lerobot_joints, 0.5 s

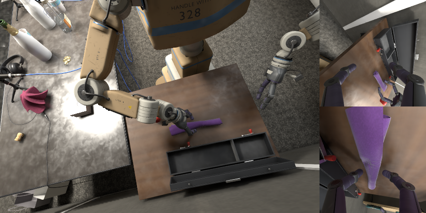R joints 54 46 -77 104 -49 -19 -38, 392 -165 26, 24 45 -86, -96 24 -14, 46, tips 0 -32 146, 0 31 146. L joints 84 43 -115 121 -19 -37 -78, 423 123 107, 52 -46 -72, 56 -46 69, 80, tips 0 48 146, 0 -48 146. Torso joints 515. Base. Camera 526 -271 797, -34 -1 -94, 35 93 -14
{"right_j1.pos": 54.1, "right_j2.pos": 45.8, "right_j3.pos": -76.8, "right_j4.pos": 104.3, "right_j5.pos": -49.3, "right_j6.pos": -19.3, "right_j7.pos": -37.8, "right_grip.pos": 37, "right_thumb_x.pos": 0.0, "right_thumb_y.pos": -31.7, "right_thumb_z.pos": 145.9, "right_index_x.pos": 0.0, "right_index_y.pos": 31.0, "right_index_z.pos": 146.3, "left_j1.pos": 84.1, "left_j2.pos": 42.8, "left_j3.pos": -115.4, "left_j4.pos": 120.7, "left_j5.pos": -19.4, "left_j6.pos": -37.1, "left_j7.pos": -78.2, "left_grip.pos": 63, "left_thumb_x.pos": 0.0, "left_thumb_y.pos": 48.2, "left_thumb_z.pos": 146.2, "left_index_x.pos": 0.0, "left_index_y.pos": -48.1, "left_index_z.pos": 146.5, "t1.pos": 515.2, "forward.pos": 0.0, "left.pos": 0.0, "turn_left.pos": 0.0}

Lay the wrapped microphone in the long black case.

{"right_j1.pos": 53.0, "right_j2.pos": 45.3, "right_j3.pos": -77.1, "right_j4.pos": 102.7, "right_j5.pos": -47.7, "right_j6.pos": -19.3, "right_j7.pos": -39.6, "right_grip.pos": 18, "right_thumb_x.pos": 0.0, "right_thumb_y.pos": -19.7, "right_thumb_z.pos": 145.9, "right_index_x.pos": 0.0, "right_index_y.pos": 19.7, "right_index_z.pos": 146.6, "left_j1.pos": 84.1, "left_j2.pos": 42.7, "left_j3.pos": -115.4, "left_j4.pos": 120.6, "left_j5.pos": -19.5, "left_j6.pos": -37.0, "left_j7.pos": -78.1, "left_grip.pos": 63, "left_thumb_x.pos": 0.0, "left_thumb_y.pos": 48.5, "left_thumb_z.pos": 146.2, "left_index_x.pos": 0.0, "left_index_y.pos": -47.6, "left_index_z.pos": 147.0, "t1.pos": 515.1, "forward.pos": 0.0, "left.pos": 0.0, "turn_left.pos": 0.0}
